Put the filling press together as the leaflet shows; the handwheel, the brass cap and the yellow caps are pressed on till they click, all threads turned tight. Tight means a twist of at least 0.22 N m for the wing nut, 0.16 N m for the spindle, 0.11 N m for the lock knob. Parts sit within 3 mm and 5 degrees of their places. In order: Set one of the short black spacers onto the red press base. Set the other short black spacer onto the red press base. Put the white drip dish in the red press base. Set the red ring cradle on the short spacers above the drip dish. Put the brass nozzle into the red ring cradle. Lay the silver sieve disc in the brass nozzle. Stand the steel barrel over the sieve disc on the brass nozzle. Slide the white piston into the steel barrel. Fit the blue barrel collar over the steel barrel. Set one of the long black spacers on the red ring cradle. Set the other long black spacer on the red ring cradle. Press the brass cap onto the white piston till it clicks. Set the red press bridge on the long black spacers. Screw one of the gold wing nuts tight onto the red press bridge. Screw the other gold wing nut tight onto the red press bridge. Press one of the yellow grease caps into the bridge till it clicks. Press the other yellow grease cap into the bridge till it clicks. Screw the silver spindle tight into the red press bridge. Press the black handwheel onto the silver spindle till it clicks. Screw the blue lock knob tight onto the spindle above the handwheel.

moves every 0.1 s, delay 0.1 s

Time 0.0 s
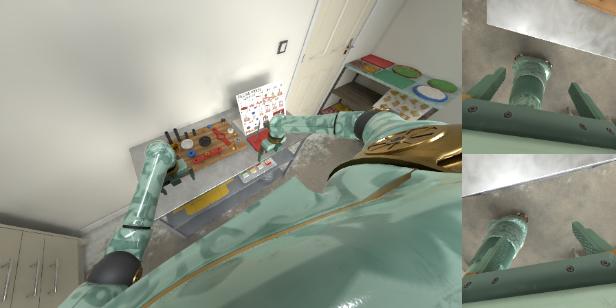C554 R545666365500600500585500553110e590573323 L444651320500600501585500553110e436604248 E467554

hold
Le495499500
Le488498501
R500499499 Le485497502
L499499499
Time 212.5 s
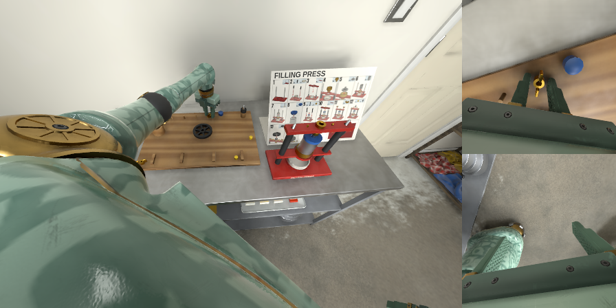C555 R626665215499600499576500435110e602572159 L470639410500600502588501452017e442574342 E540555

hold
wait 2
L499489500
L499478499499500500500
L500466499
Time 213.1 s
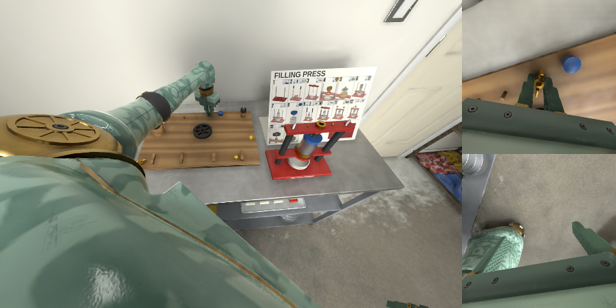C555 R626665215499600499576500435110e602572159 L470633409500600502588501452017e440573343 E540555

L500457499499500500500
L500452499
L500450499
L500449499499500500500
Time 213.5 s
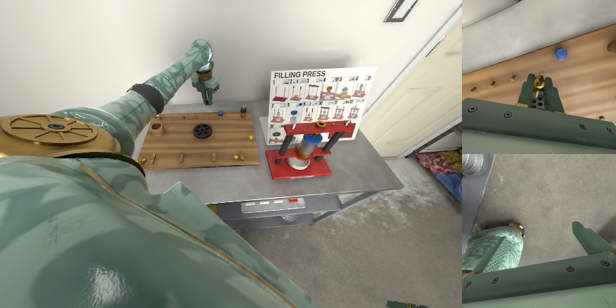C555 R626665215499600499576500435110e602572159 L470612409500600501588501452017e436567345 E540555

L499448499
L500449499
L500449500
L500450500
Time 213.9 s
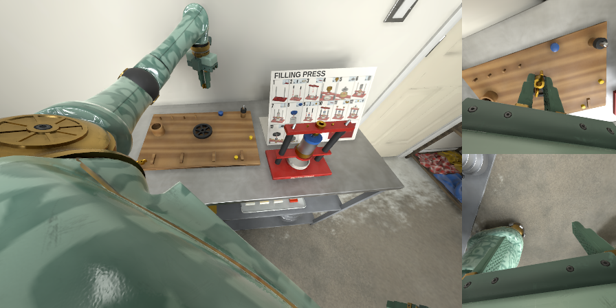C555 R626665215499600499576500435110e602572159 L470592409500600501588501452017e436557348 E540555

L500455499e500470505
L499466499e498473504
L499477499e498480502
L500488500e499489501
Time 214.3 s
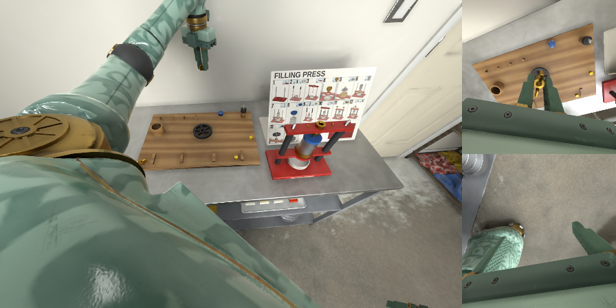C555 R626666215499600499576500435110e602572159 L470577409499600501588501452017e436546350 E540555

L500496500500500499500
hold
hold
B500499500
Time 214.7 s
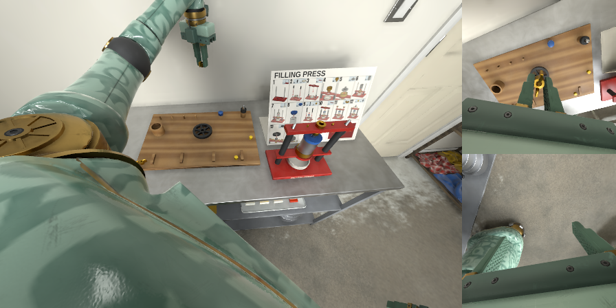C555 R626665215499600499576500435110e602572159 L470576409500600501588500452017e436545350 E540555

B503491500
R500500500 B507477499
B510463498
B512455498
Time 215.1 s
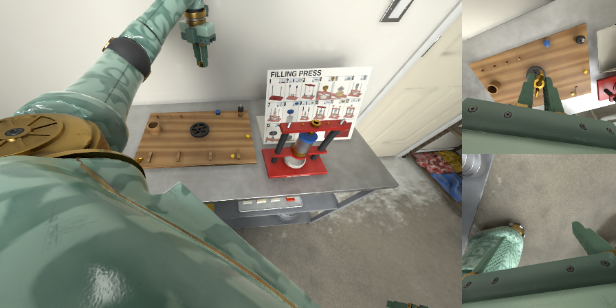C555 R626665215499600499576500435110e600572160 L470576409500600500588500452017e433545351 E540555

B512456498
B509464499
B505479499
hold
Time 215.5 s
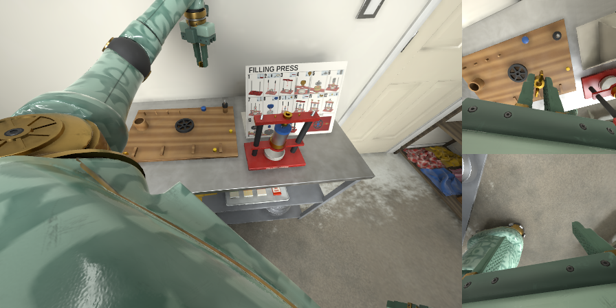C555 R625666215499600499576501435110e601572160 L469575409500600501588501452017e435545350 E540555

hold
hold
hold
hold
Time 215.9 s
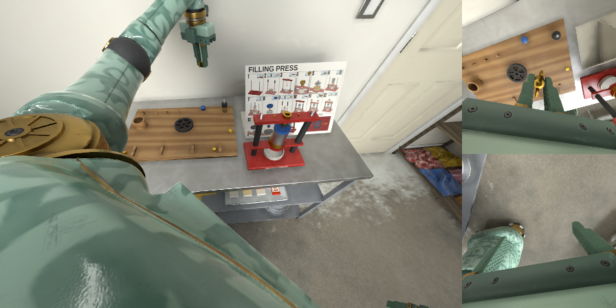C555 R626665215499600499576500435110e602572159 L470576409500600501588500452017e435545350 E540555

hold
hold
hold
L507500498500501500500
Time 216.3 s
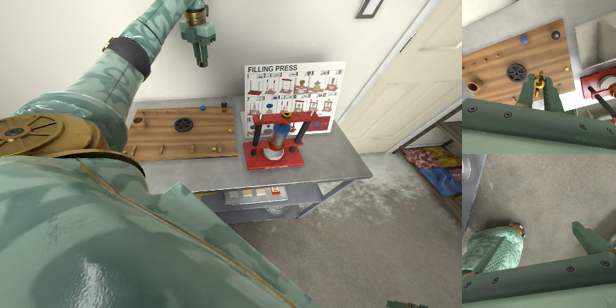C555 R626665215499600499576500435110e602572159 L470576409500600501588500452017e436545350 E540555

L524501495500505500500
L547502490500511500500
L570503481500517500500e535498503
L587502471500521500500e545495501
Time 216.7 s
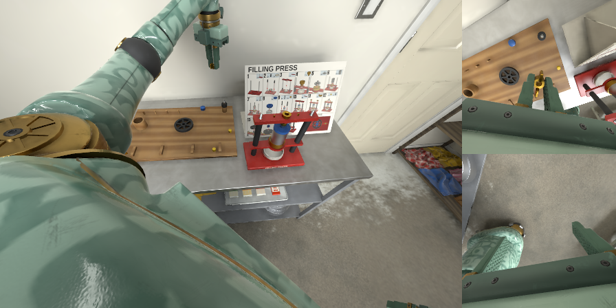C555 R626665215499600499576500435110e602572159 L494577403500600500576500435017e446545351 E540555

L598500460500524500500e556493498
L600497449500525500500e560491493
L597496439500526499500e560488489
L588495434499526499500e556489482
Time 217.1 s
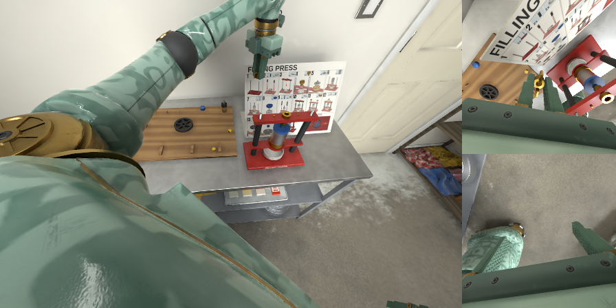C555 R626665215499600499576500435110e602572159 L532576382499600501551501414017e471541347 E540555

L575495434499524499500e551488480
L560495439500520499500e541489480
L544496450500516499500e532490483
L527498465499510499500
